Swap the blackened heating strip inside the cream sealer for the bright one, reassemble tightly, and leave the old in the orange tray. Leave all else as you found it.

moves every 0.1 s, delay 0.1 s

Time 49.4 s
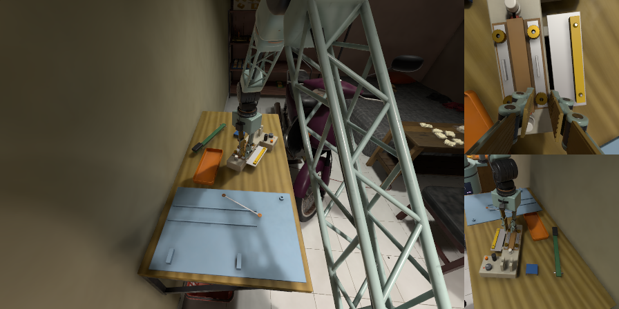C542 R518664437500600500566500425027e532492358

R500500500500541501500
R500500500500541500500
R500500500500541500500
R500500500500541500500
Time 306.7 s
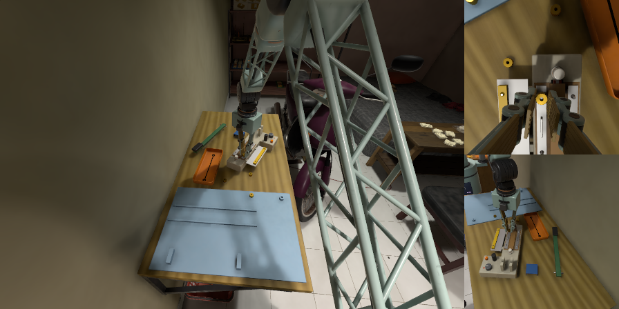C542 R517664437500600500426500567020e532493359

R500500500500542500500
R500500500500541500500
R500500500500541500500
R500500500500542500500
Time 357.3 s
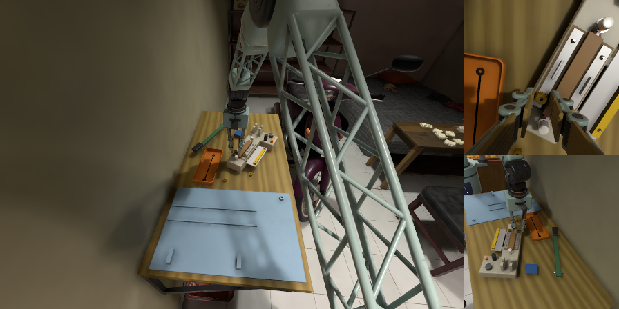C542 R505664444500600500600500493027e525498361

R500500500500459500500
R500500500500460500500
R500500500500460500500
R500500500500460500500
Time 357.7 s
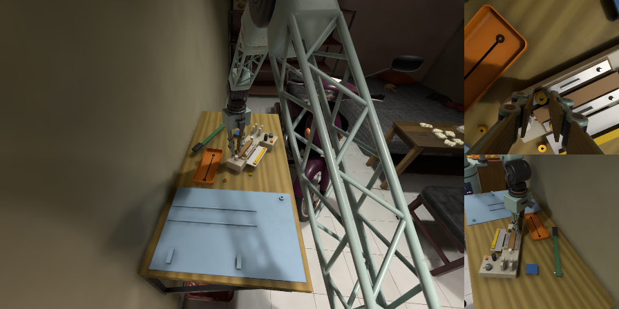C542 R505664444500600500586500551027e525498361

R500500500500460500500
R500500500500460500500
R500500500500460500500
R500500500500460500500
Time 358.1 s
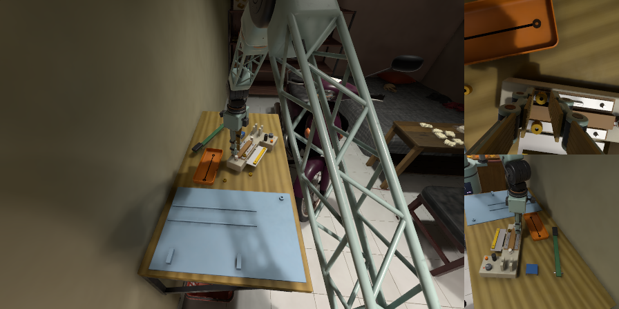C542 R505664444500600500542500591027e525498361

R500500500500459500500
R500500500500459500500
R500500500500460500500
R500500500500460500500
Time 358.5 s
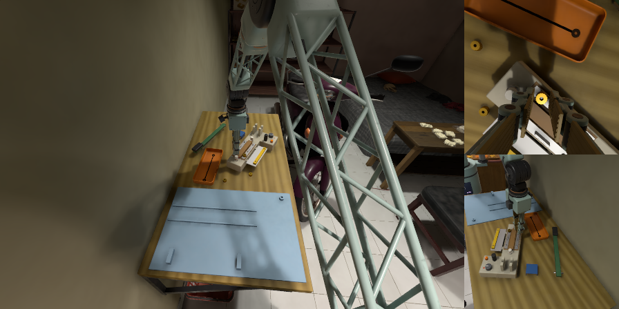C542 R505664444500600500482500598027e525498361

R500499500500460500500
R500499500500460500500
R500500500500460500500
R500501500500460500500
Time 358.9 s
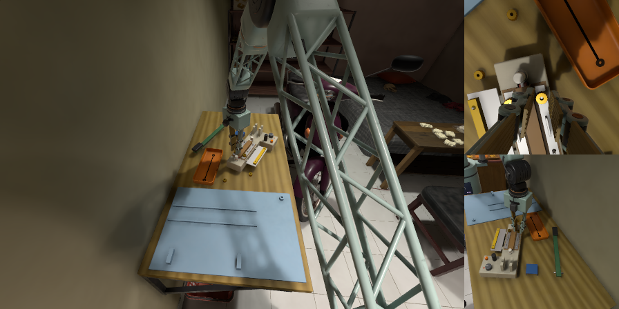C542 R505664444500600500430500571027e525498361

R500500500500460501500
R500500500500460501500
R500500500500467500473
R499500500500483500500
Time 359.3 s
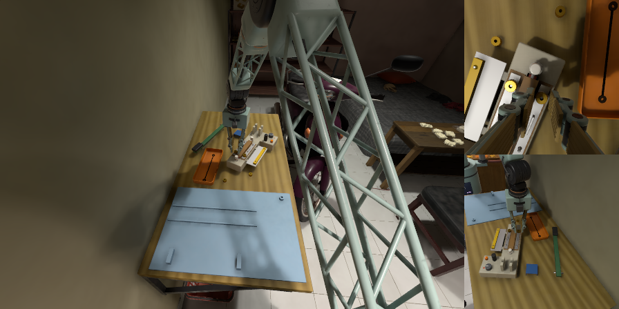C542 R505664444500600500402500519027e525498361

hold
hold
R500500500
hold
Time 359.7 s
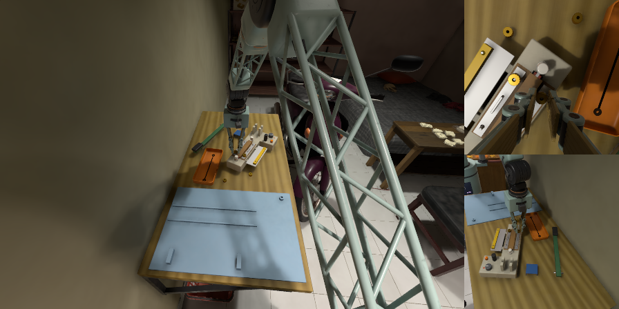C542 R505664444500600500400500504019e525498361

hold
hold
R500500500500516500500
R500500500500533500500
R500500500500540500500
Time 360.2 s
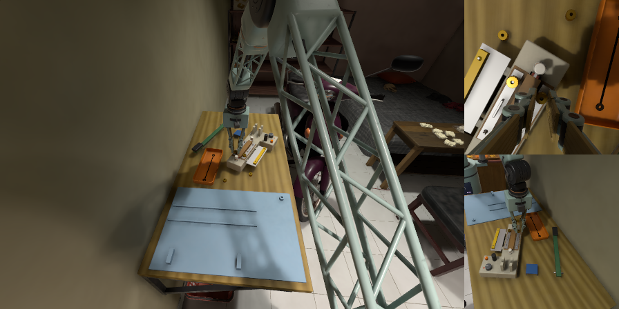C542 R505664444500600500402500520019e525498361

R500500500500541500500
R500500500500540500500
R500500500500540500500
R500500500500540500500
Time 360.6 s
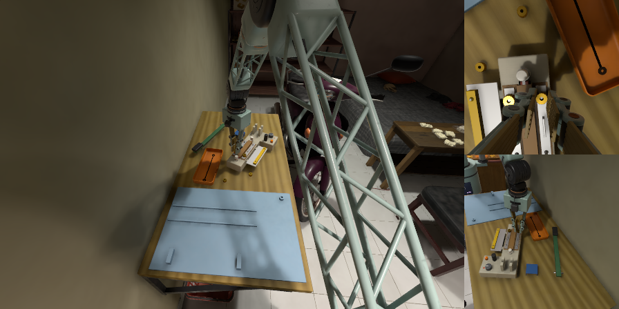C542 R505664444500600500431500572019e525498361

R500500500500540500500
R500500500500541500500
R500500500500541500500
R500500500500540500500
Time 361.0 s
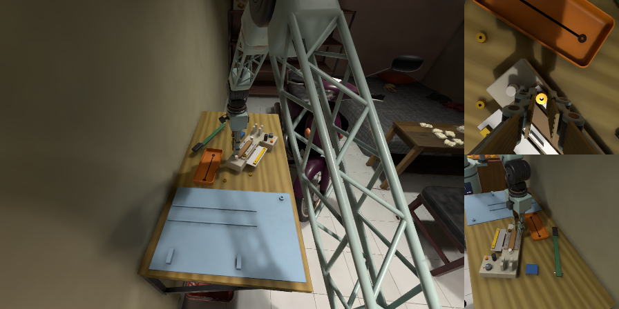C542 R505664444500600500485500599019e525497361

R500500500500540500500
R500500500500540500500
R500500500500540500500
R500500500500540500500
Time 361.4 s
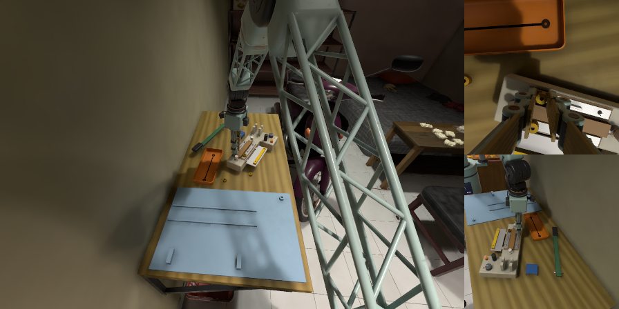C542 R505664444500600500543500590019e525497361

R500500500500540500500
R500500500500540500500
R500500500500541500500
R500500500500541500500
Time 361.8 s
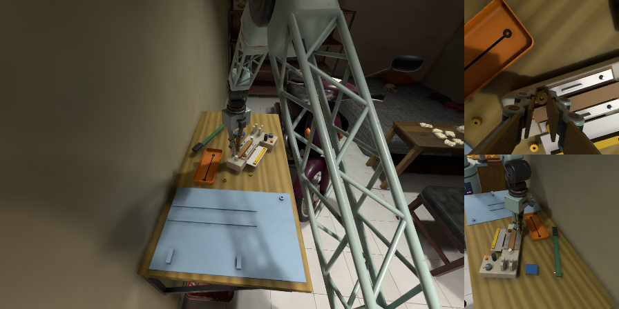C542 R505664444500600500587500550019e525497361

R500500500500540500500
R500500500500540500500
R500500500500540500500
R500500500500541501500
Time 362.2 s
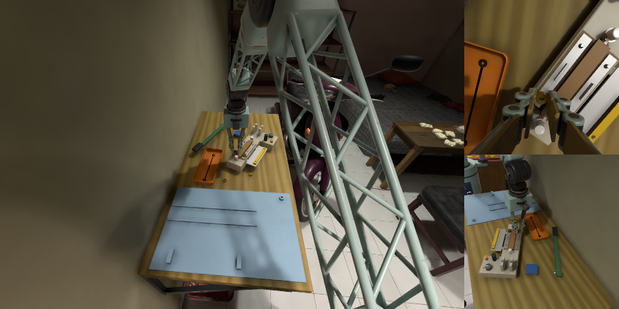C542 R505664444500600500600500492019e525498361

R500500500500540501500
R500500500500540500500
R500500500500540500500
R500500500500540500500
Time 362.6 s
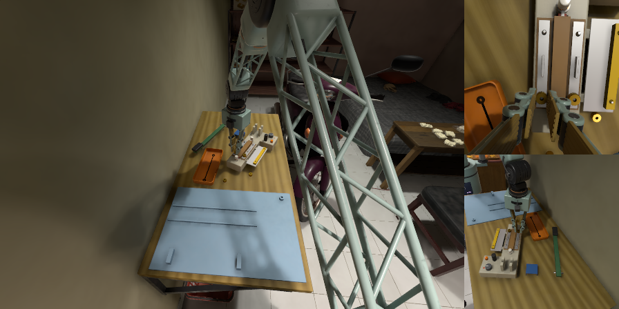C542 R505664444500600500577500437019e525498361

R500500500500540500500
R500500500500540501500
R500500500500541500500
R500500500500541500500
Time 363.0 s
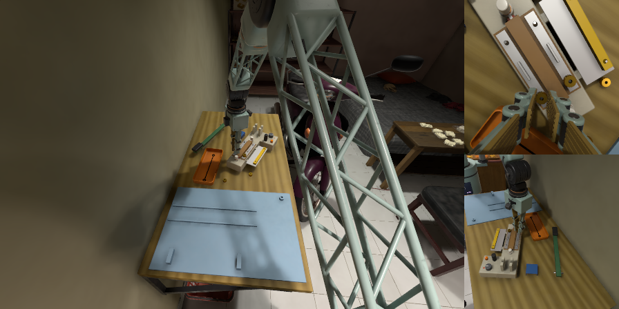C542 R505664444500600500528500404019e525498361

R500500500500541500500
R500500500500541500500
R500500500500542500500
R500500500500542500500
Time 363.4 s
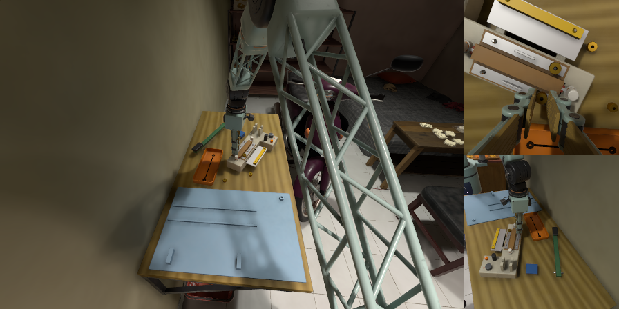C542 R505664444500600500469500405020e525498361

R500500500500541500500
R500500500500530500500
R500500500500514500500
R500500500500504500500
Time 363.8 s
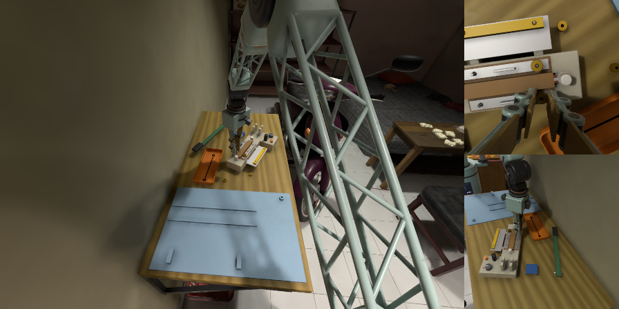C542 R505664444500600500428500431020e525498361

hold
hold
R500500500500508500500
R500500500500518500500
R500500500500518500500
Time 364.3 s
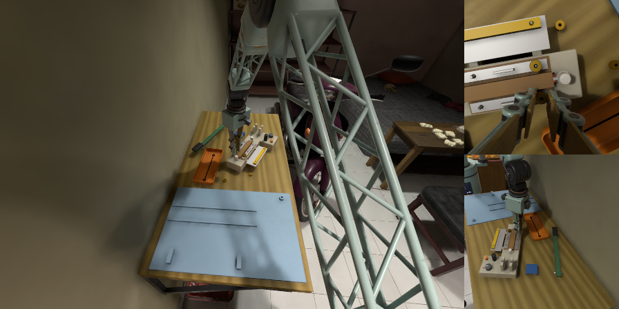C542 R505664444500600500425500434020e525498361

R500500500500510500500
hold
hold
R500500500500500500510
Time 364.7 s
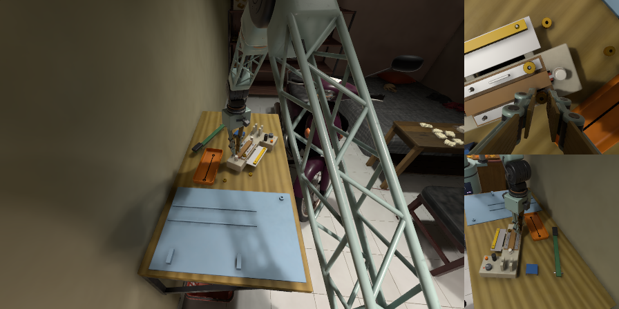C542 R505664444500600500415500447020e525498361

R500500500500500500508
hold
hold
hold
hold
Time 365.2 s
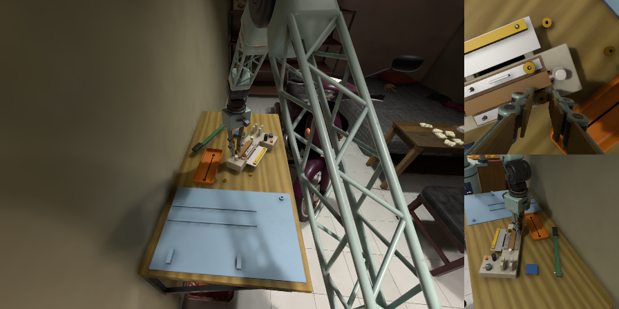C542 R505664444500600500415500447028e525498362

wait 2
R500496500500499500500
R500492499500496500503
R502487497500485500500
R505485493500473500500
R510485486500465500500
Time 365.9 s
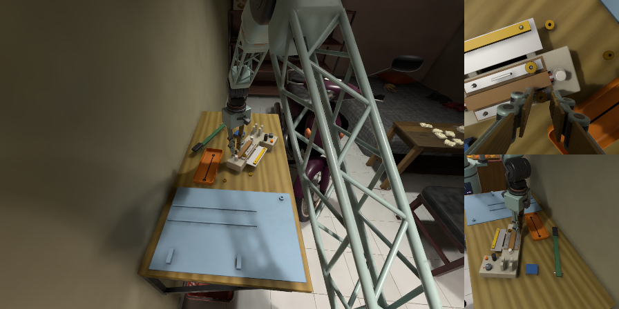C542 R506661443500600500421500439031e526496360

R514488480500462500500
R517493477500462500500
R517498475499462500500
R518502475499461500500
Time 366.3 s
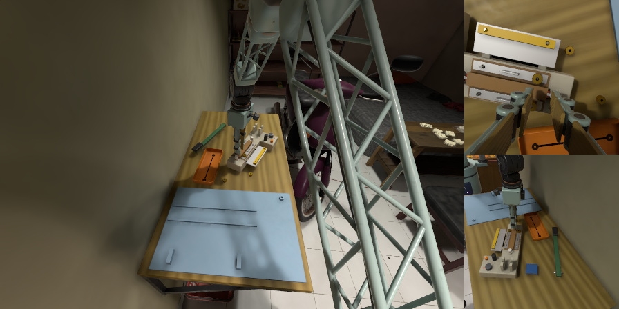C542 R511656436500600501463501407031e529488354

R518505475499461499500
R517507476499461499500
R516510476499461499500
R516514478499461499500
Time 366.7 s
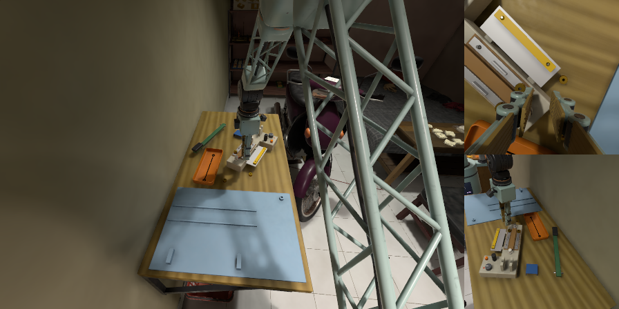C542 R519658425500600501521501402031e533483350

R515518480499461499500
R511520484499462500500
R507520490499465500500
R503517495499472499500
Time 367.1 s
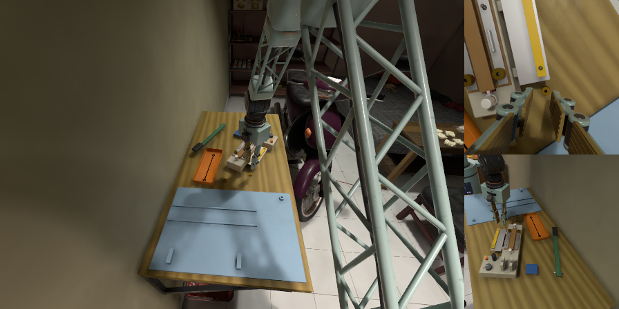C542 R525665417499600501571501430031e536483350

R501512499499485499500
R500506500500495499500
R500503500
R499501500500500500500
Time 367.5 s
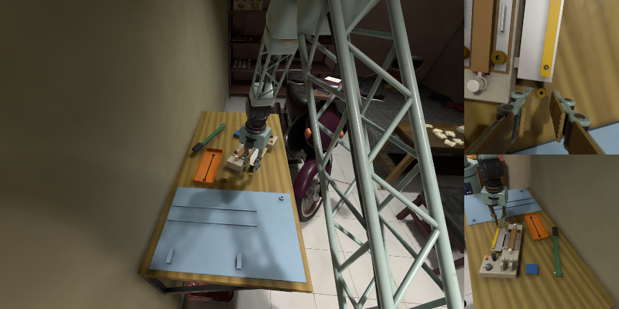C542 R526671416500600500587500451031e536486353

R500500500
hold
R500503500
R500510500
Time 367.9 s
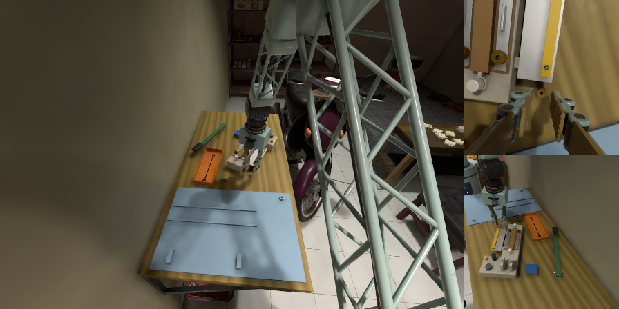C542 R525671416500600500587500451031e536486353

R500517501
R500519501
R500516501
R500511500
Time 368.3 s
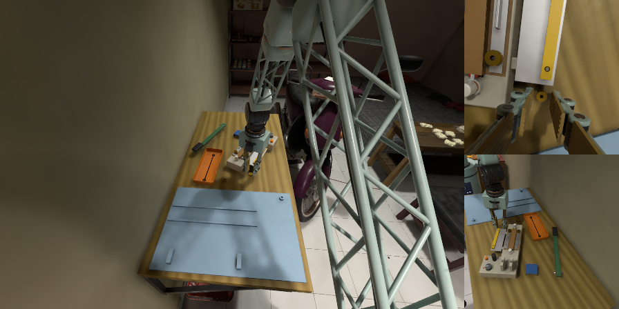C542 R526677416500600500587500451031e535490357

R500506500
R500502500
R500501500500500500469
hold
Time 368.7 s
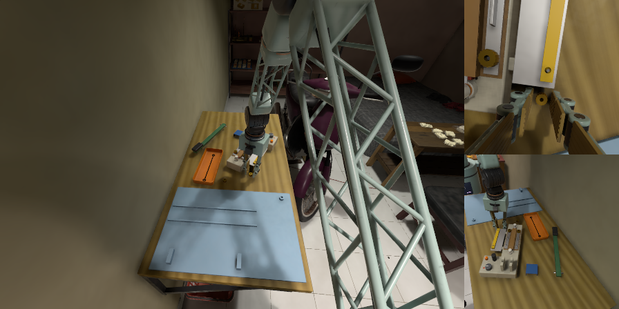C542 R526680416500600500587500451031e535493359

hold
hold
hold
hold
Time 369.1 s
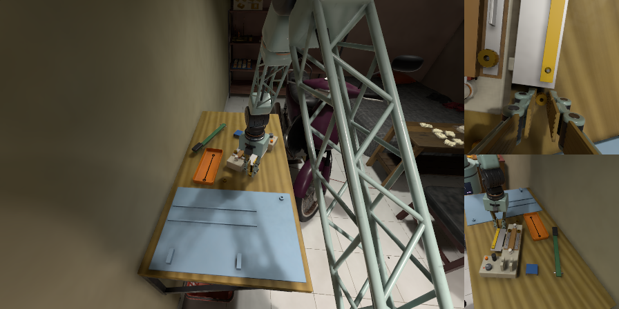C542 R526680416500600500587500451020e535493359

R500497500
R500490500
R500481500
R500471500500499500500
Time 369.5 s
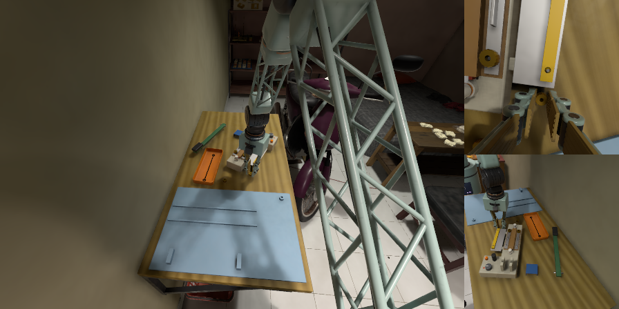C542 R526679416500600500587500451019e535491358

R500469501500493500500
R499473504500481500500
R499481510499470500500
R498483517499465500500
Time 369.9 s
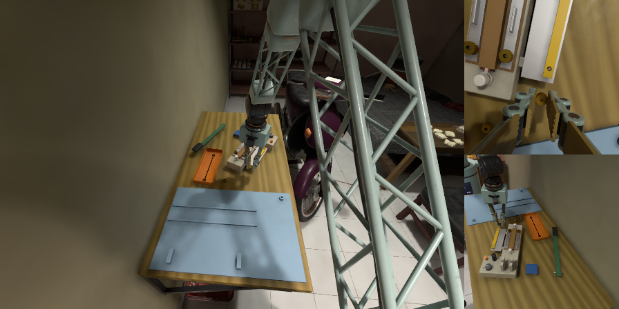C542 R525667417500600501593500463019e536484351

R497485522499463500500
R497487526500462500500
R497491527501461500500
R497492527501460500500
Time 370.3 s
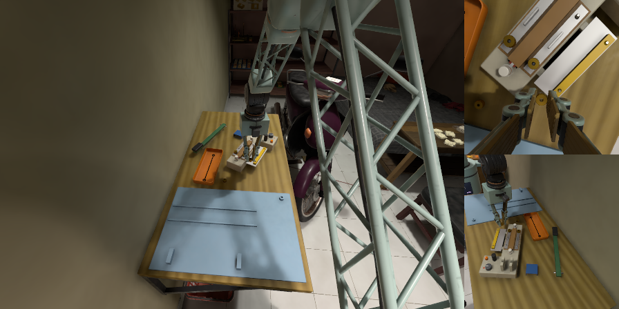C542 R524660425500600499599500517019e536485352

R496493528501459500500
R497495528501460500500
R497496527501460500500
R497496526502460501500
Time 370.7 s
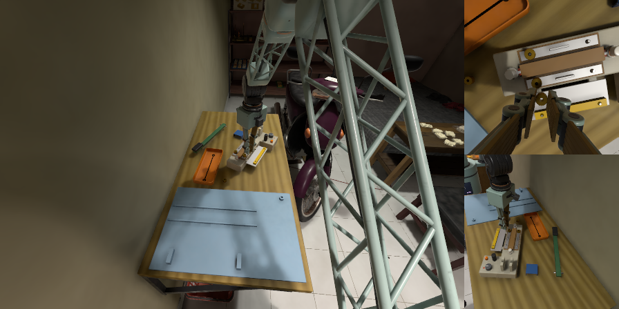C542 R523657437500600498571501570019e536489356

R496497526502460501500
R497499527501460500500
R497499528501460500500
R497500528501460500500
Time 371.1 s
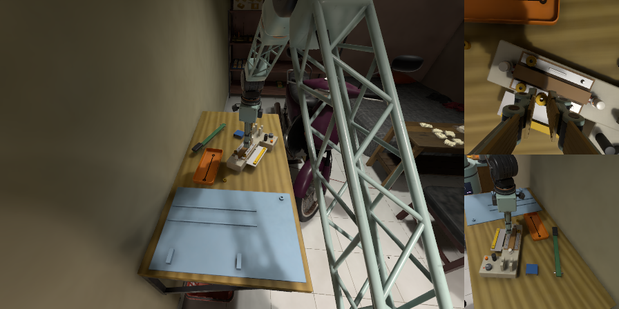C542 R521656449500600499519501598019e535494361

R497502528502460501500
R496503527502460501500
R497505525501460500500
R498506521501461500500
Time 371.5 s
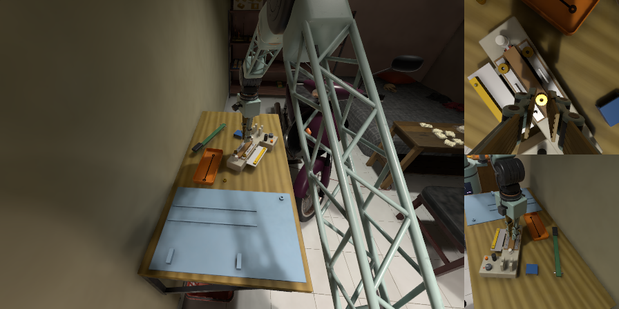C542 R520656460500600499460501592019e535502367

R498508516502462500500
R499507510502464501500
R499506505501467501500
R500503502501476500500
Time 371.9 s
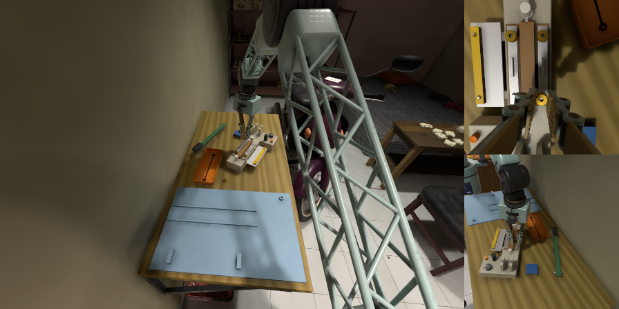C542 R519659468500600499417501556019e534509371

R500501500501489500500
hold
hold
R500503499
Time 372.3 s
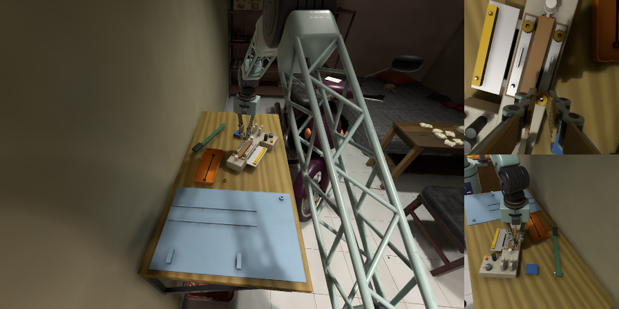C542 R519660468500600500407500536019e534509371

R500505499
R500507500
R500507500
R500507500
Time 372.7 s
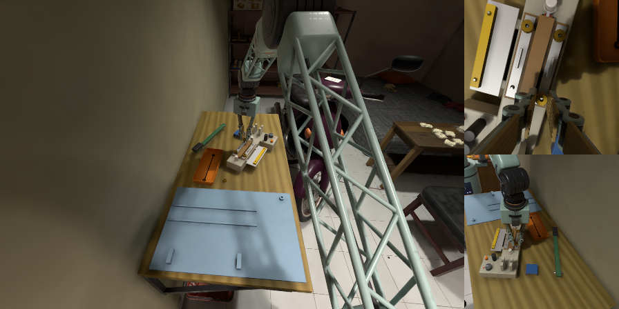C542 R519662468500600500407500537019e534510372

R500506500
R500504500
R500503500500503500500
R500502500500517500500
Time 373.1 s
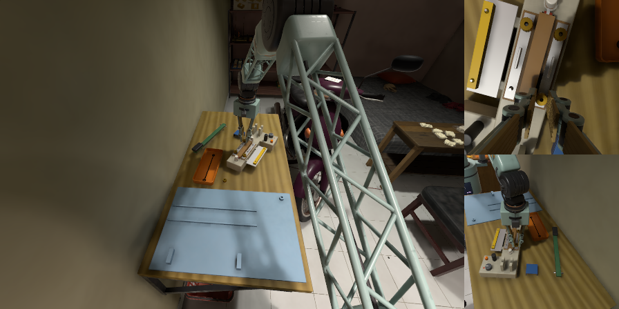C542 R519664468500600500407500537019e534511373

R500502500500533500500
R500502500500541500500
R500502500500542500500
R500502500500542500500
